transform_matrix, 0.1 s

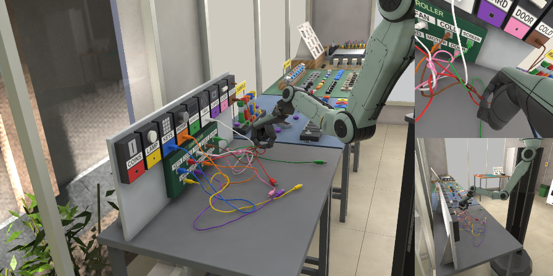R 200 -579 907, 13 12 -99, 45 -89 -5, 0, tips 23 46 129, 25 63 131, 9 54 76, -14 52 68. Base. Camera 825 767 1550, -26 -89 -36, -95 31 -8
matrix: 0.885 0.447 0.127 0.200 0.435 -0.893 0.116 -0.579 0.166 -0.047 -0.985 0.907; gripper: 0.000; thumb: 0.023 0.046 0.129; index: 0.025 0.063 0.131; middle: 0.009 0.054 0.076; ring: -0.014 0.052 0.068
base: 0.000 0.000 0.000

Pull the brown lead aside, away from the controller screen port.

matrix: 0.879 0.455 0.141 0.202 0.443 -0.890 0.111 -0.580 0.176 -0.035 -0.984 0.904; thumb: 0.024 0.054 0.125; index: 0.026 0.056 0.127
base: 0.000 0.000 -0.001
